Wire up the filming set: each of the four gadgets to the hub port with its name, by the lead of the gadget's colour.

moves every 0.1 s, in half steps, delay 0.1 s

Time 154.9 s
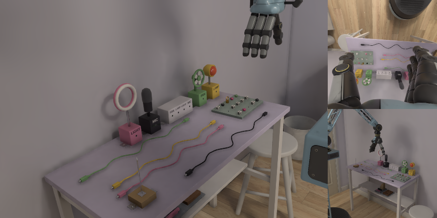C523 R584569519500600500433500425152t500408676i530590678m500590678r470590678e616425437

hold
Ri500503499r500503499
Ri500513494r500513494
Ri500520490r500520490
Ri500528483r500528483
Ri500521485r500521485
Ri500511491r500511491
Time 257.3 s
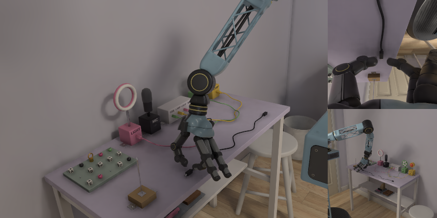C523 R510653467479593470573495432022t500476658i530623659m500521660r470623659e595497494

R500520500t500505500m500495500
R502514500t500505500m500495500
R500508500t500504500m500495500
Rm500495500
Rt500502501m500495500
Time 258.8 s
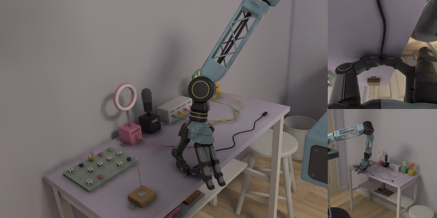C523 R509656467478593471573496432005t500483656i530604673m500512660r470604673e593499494

R498476508496506498500t500517490i500504497m500471479r500504497
R496466518494514498500t500514492i500503498m500475484r500503498
R493460534490526500500t500511495i500501499m500480488r500501499
R489460548488538500500t500508497i500503498m500485492r500502498
R488468560484544500500t500509495i500505497m500484490r500505497
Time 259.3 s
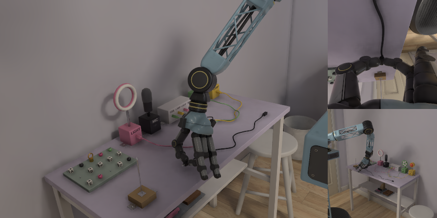C523 R508647474473591469559490420006t500483657i530599676m500512660r470599676e602497494

R484480566482546500500t500511494i500507495m500481488r500508495
R482492571482550500500t500513492i500507496m500478485
R482500575482554498500t500515491i500506496m500475482r500506496
R482502579482554498500t500517490m500472480
R482500581482554500500t500519488m500470477
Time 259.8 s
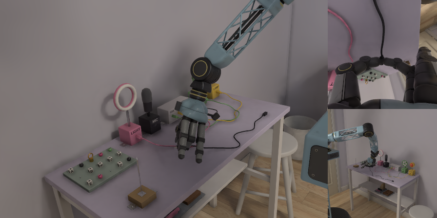C523 R503645493460587470516475405005t500483657i530604673m500512660r470602674e611504496

R482500583482554500500
R480500583482554500500
R478502583482554500500
R478502585482556498500
R478502587484554498500
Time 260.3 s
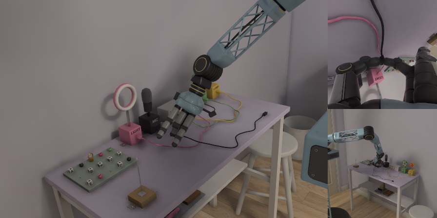C523 R498645516447582479468458415005t500483657i530603673m500512660r470603674e612510497

R476504583486550500500
R474514569488540500500
R473520551492530500500
R477516531496516500500
R486508514
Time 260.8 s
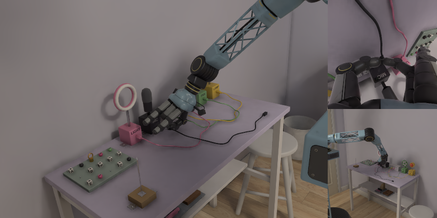C523 R491648533442581488443450435005t500483657i530603673m500512660r470603674e606516498

R494502504t500517489m500471479
R498500500502500500500t500514492i500503498m500475484r500503498
Rt500511494i500501499m500480488r500501499
Rt500508496i500502499m500485491r500502499
R500500500i500504497r500504497
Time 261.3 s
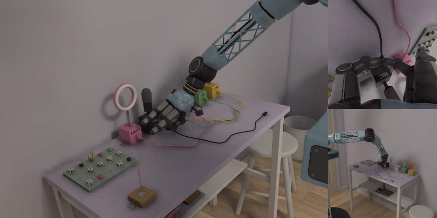C523 R490649533442581489443450435005t500483657i530601675m500512660r470600675e605516498

Ri500506496r500506496
R498500500
R492500506
R484500514500502500500i500506496r500507496
R479500521498504498500e470502499
R479498523e468502499
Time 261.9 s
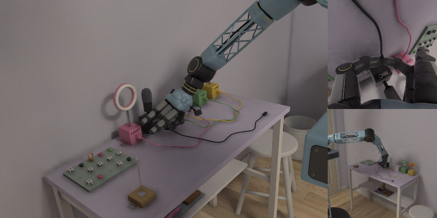C523 R488649536442581489442450435006t500483657i530601674m500512660r470603674e602517498

R482498514
R490500508
R492500506
R492500506
R492502506
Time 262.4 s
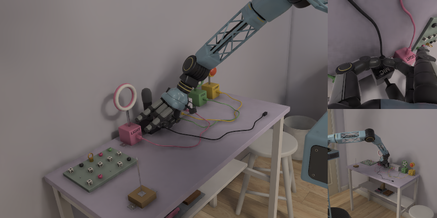C523 R484649539443581489442450436006t500483657i530602674m500512660r470606671e598519498

R490502506
R486502510t500509495i500506496m500484490
R484502512t500511494m500481488
R484502510t500513493m500478486
R484502510t500515491m500475483
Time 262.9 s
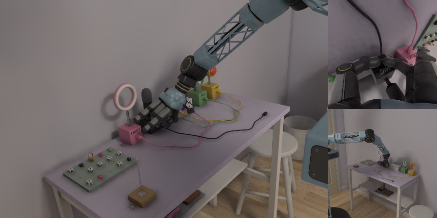C523 R482649541443581489442450436005t500483656i530602674m500512659r470606671e596520498

R488502508t500517490m500472480
Rt500518489m500469477
hold
hold
R492500504t500510495i500503498m500483490
R498500502t500501500i500501500m500499500r500501500
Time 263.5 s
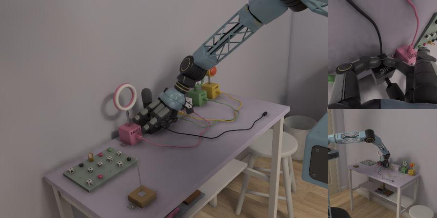C523 R482649541442581489442450436005t500483656i530603674m500512659r470606671e596521498

R498500500t500499500m500500501
R498500500t500499500m500501500
Rt500499500i500501500r500500501
R500500498t500499500m500501500
R506496492t500495500i500505497m500506499r500503498
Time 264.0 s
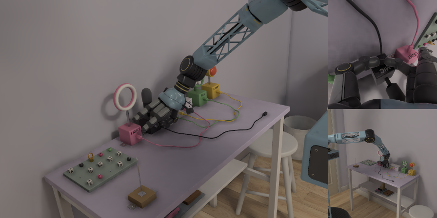C523 R482649541443581489442450436010t500481656i530604673m500514660r470606672e596520498

R516492486500502498500t500490501i500512492m500512500r500511492
R535474471500510496500t500488501i500511492m500510500r500511492
R555460465500520494500t500493501i500514489m500505500r500515488
R577458478500530490500t500499501m500501500
R596470497500538486500t500505500i500513489m500498500r500512490
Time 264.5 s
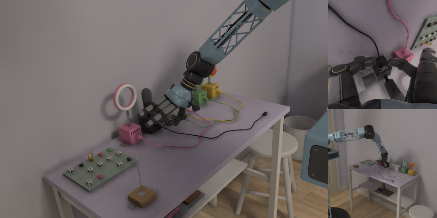C523 R494642535445584497431453445030t500471657i530615665m500524660r470616664e602503495

R606484517500542486500t500506500i500509492
R613496529500544484500t500508498i500504496m500493497r500504497
R615500535500544484500t500502500i500505495m500499500r500504496
R613500535502544484500t500502499i500504497m500494498r500501499
R615500535502544484500t500498501i500507494m500502502r500503497
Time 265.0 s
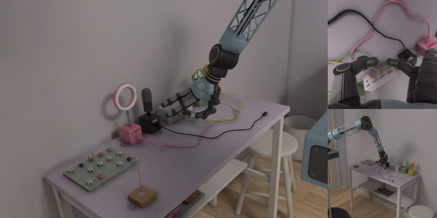C523 R525641542459590517410463479019t500477657i530619662m500520659r470623658e602482488

R615500535502544482500t500499501i500505496
R613500537500546482500i500503497
R611500535500546482500
R613500537502544482500i500502498
R613500537502544482500i500504497
